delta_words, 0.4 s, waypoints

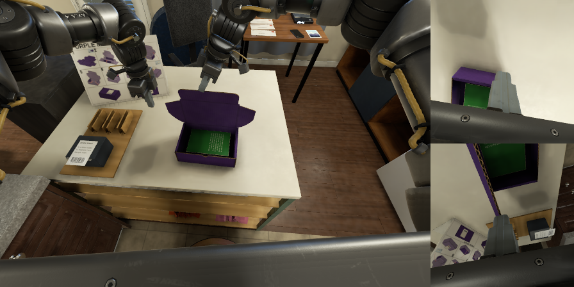R -43 371 488, -38 92 6, -13 1 -99, 0. L -247 466 516, 0 100 1, 13 -1 99, 0. Base. Camera 681, 0 82 58, 100 0 0

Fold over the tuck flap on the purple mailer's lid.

R left 4 down 54 near 31 tipnear 1 tipright 1 L left 1 down 2 away 3 tipaway 0 B500500500
